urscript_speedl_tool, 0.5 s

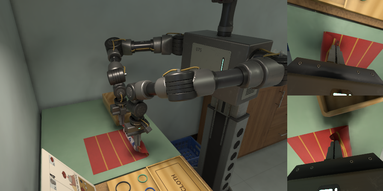R -122 647 953, 0 100 0, 91 0 42, 2. L -27 645 769, 0 100 0, -91 1 -41, 2. Camera 723, 0 44 90, 100 -1 0

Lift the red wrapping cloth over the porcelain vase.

speedl(in_tool([-0.002, -0.026, 0.042, 0.00, 0.00, 0.00]), a=5) # right
rq_move(204) # right
speedl(in_tool([0.000, 0.036, 0.035, 0.00, -0.01, 0.00]), a=5) # left
rq_move(203) # left
